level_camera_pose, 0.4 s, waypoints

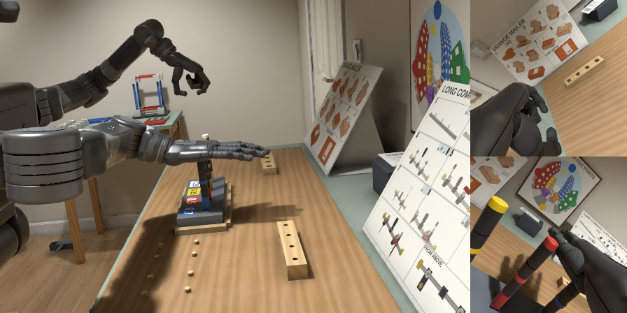R -45 286 917, 47 88 0, 88 -47 0, 29, tips 55 104 74, 27 143 97, 5 153 102, -18 145 98, -40 123 85. L -143 156 1413, 0 100 0, -100 0 0, 15, tips 17 -26 107, 17 -68 108, 6 -43 74, -9 -40 66, -21 -39 59. Base. Camera 371, -2 24 97, 100 10 0
R489572479547588500588453500029t500500500i500500500m500500500r500500500l500500500 L464539603500600500400500500015t500500500i500500500m500500500r500500500l500500500 B500500500

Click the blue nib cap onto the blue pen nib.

R488577479547588500588453500029r500499501
